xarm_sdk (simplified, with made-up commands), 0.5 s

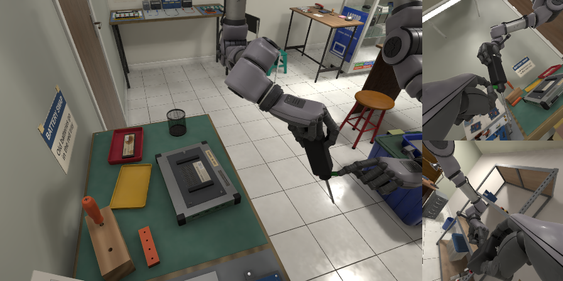R 449 -101 325, 29 41 -87, 50 71 50, 35, tips 15 18 124, 22 68 125, 5 68 125, -12 43 56, -28 40 50. L 510 3 218, 1 -68 -73, 0 73 -68, 0, tips 33 -78 95, 26 -110 121, 5 -40 64, -11 -38 59, -27 -36 55. Base. Camera 827 -393 688, -75 9 -66, 12 99 0
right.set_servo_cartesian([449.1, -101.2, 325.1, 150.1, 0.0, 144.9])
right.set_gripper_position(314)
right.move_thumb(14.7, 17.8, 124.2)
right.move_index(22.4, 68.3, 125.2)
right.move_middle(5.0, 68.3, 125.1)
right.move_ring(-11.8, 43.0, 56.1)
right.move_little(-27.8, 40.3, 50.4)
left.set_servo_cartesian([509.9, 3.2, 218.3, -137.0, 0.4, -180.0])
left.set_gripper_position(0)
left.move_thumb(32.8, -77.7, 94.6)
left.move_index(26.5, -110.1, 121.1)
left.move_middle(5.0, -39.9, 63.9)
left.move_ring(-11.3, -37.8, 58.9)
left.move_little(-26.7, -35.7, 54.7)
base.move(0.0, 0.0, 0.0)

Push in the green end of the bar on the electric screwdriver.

right.set_servo_cartesian([449.6, -101.0, 326.9, 149.8, 0.1, 144.9])
right.set_gripper_position(185)
right.move_thumb(20.1, 61.2, 108.1)
right.move_index(20.4, 46.0, 117.5)
right.move_middle(5.0, 47.4, 116.1)
right.move_ring(-11.6, 42.6, 56.0)
right.move_little(-27.5, 39.9, 50.8)
left.set_servo_cartesian([506.3, -2.0, 213.9, -136.9, 0.3, -179.9])
left.move_thumb(32.8, -77.8, 94.5)
left.move_index(26.6, -110.7, 121.3)
left.move_middle(5.0, -39.5, 64.4)
left.move_ring(-11.0, -37.4, 59.0)
